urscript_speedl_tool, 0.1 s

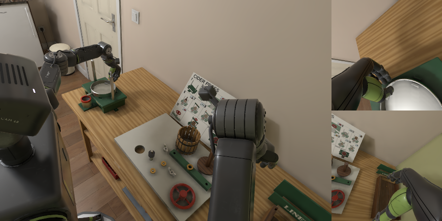R 222 393 267, 0 100 0, 90 0 43, 96, tips 15 -12 123, 21 106 124, 4 106 125, -13 107 122, -28 104 102. L -254 741 1063, -24 95 -21, -60 -32 -73, 11, tips 15 -34 124, 21 -60 125, 4 -60 125, -13 -60 121, -27 -63 109. Base. Camera 856, 8 67 74, 99 -12 0

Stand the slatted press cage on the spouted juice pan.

speedl(in_tool([0.000, 0.000, 0.000, 0.00, 0.00, 0.00]), a=5) # right
rq_move(0) # right
set_thumb([0.000, 0.000, 0.000]) # right
set_index([0.000, 0.000, 0.000]) # right
set_middle([0.000, 0.000, 0.000]) # right
set_ring([0.000, 0.000, 0.000]) # right
set_little([0.000, 0.000, 0.000]) # right
speedl(in_tool([0.000, 0.000, 0.000, 0.00, 0.00, 0.00]), a=5) # left
rq_move(224) # left
set_thumb([0.000, 0.000, 0.000]) # left
set_index([0.000, 0.000, 0.000]) # left
set_middle([0.000, 0.000, 0.000]) # left
set_ring([0.000, 0.000, 0.000]) # left
set_little([0.000, 0.000, 0.000]) # left
set_base([0.000, 0.000, 0.00])
